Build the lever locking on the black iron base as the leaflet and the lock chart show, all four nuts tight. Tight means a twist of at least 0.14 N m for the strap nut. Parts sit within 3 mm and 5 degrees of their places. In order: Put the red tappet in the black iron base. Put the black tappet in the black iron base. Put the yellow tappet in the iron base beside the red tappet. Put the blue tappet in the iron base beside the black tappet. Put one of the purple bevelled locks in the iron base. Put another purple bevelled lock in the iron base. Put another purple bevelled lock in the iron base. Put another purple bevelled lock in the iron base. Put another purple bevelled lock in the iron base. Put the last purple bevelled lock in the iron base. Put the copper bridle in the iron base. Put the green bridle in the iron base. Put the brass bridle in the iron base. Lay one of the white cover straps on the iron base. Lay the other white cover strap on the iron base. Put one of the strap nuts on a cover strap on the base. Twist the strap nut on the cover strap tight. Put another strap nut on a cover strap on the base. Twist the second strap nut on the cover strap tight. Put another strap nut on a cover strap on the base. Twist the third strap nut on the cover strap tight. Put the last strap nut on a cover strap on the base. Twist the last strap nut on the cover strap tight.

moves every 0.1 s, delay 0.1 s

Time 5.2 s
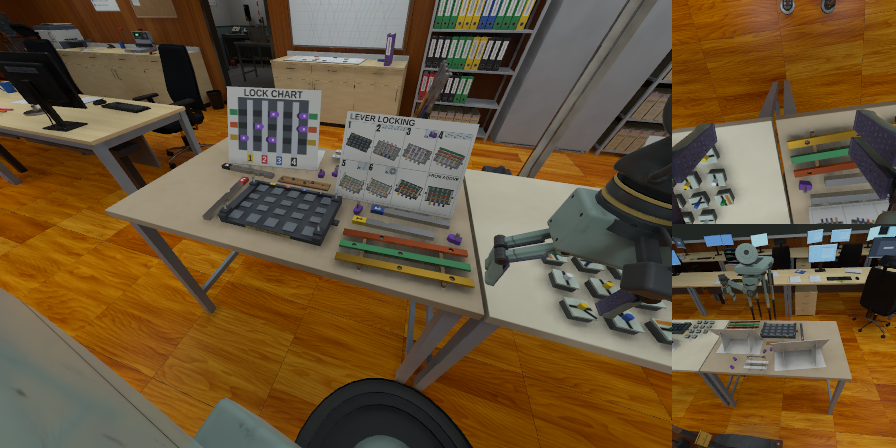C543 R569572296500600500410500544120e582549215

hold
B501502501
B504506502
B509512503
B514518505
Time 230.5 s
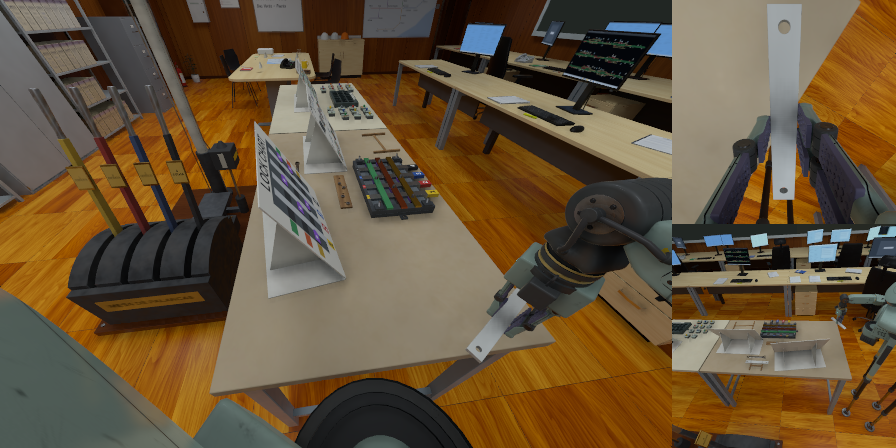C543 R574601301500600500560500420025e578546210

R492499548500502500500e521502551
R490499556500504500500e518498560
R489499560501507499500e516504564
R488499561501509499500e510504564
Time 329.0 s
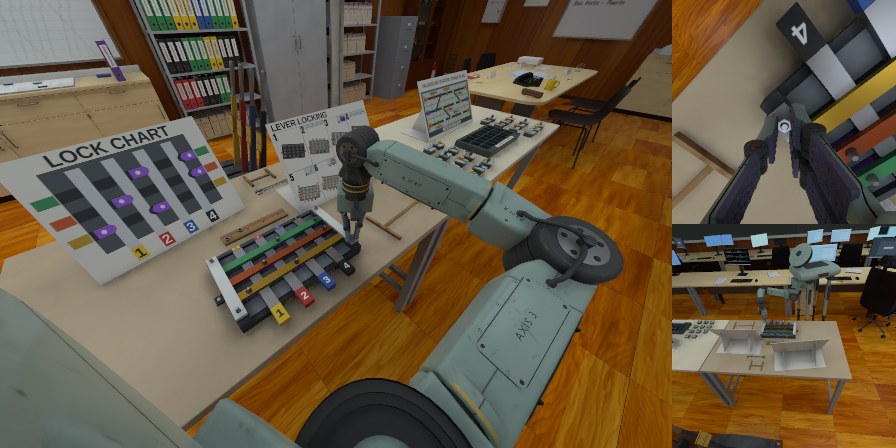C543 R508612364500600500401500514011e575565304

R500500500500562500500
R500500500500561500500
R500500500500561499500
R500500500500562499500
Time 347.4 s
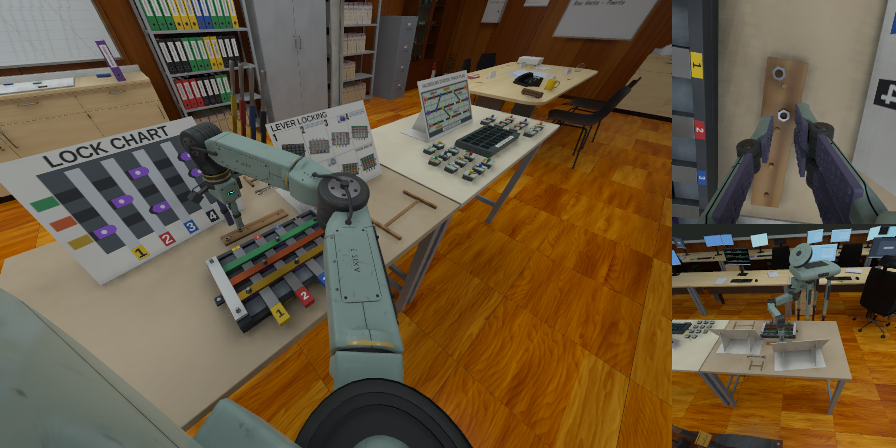C543 R421616381500600499424500565021e499568339

hold
R500508500
R500515500
R500517500
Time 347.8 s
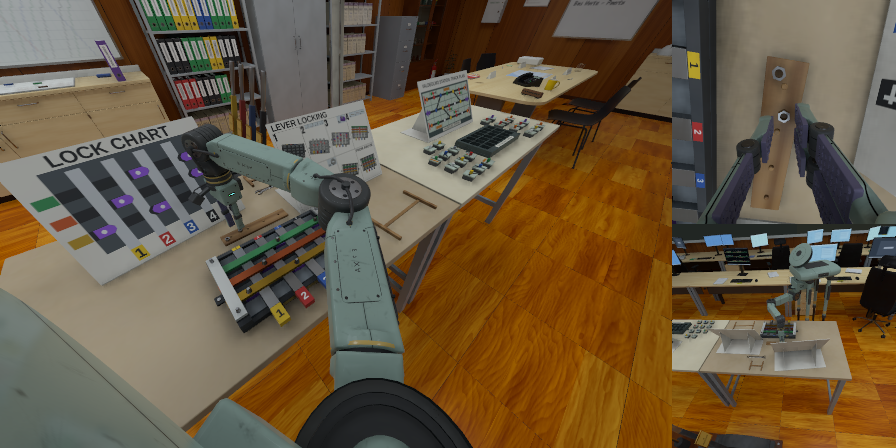C543 R421618381500600500424500566021e500569339

R500513500
R500508500
hold
hold
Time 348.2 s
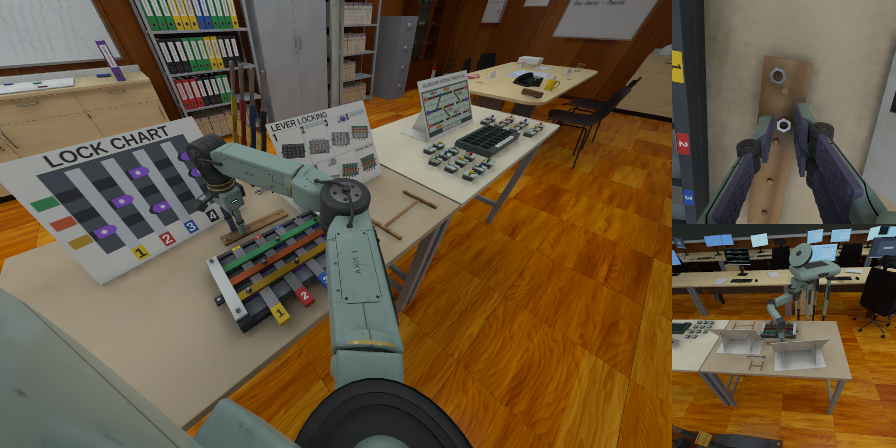C543 R421623381500600500425500566021e500571340

hold
R500499499500500500479
hold
R500500500
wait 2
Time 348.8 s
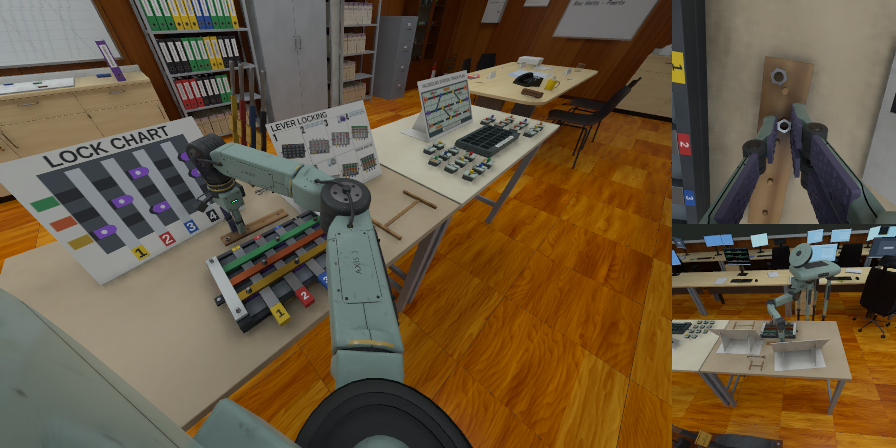C543 R421623381500600500425500566012e501571340

hold
hold
hold
hold
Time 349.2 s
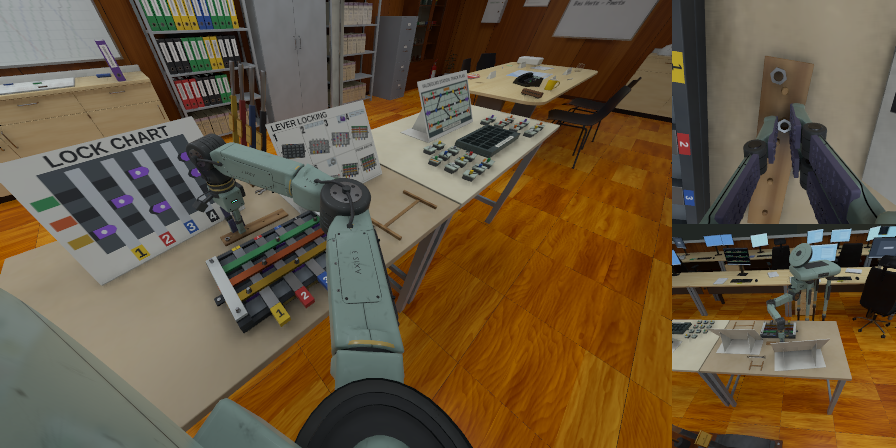C543 R421623381500600500425500566011e501571340

hold
R500491500
R500479500500497500500
R499464499500483500500
